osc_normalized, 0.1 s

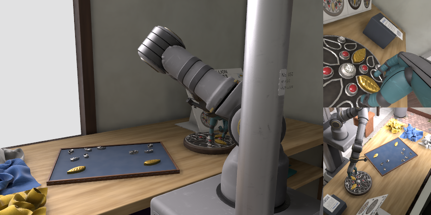R 419 -270 55, 14 -3 -99, -9 -100 2, 28, tips 12 10 105, 13 64 105, 5 37 62. Base. Camera -282 471 373, 80 -56 -21, -57 -82 0

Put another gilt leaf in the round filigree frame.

[0.026, 0.111, 0.012, -0.009, 0.016, 0.115, 0.46, 0.000, 0.006, 0.001, 0.000, 0.000, 0.000, 0.000, 0.000, 0.000, 0.000, 0.000, 0.000]
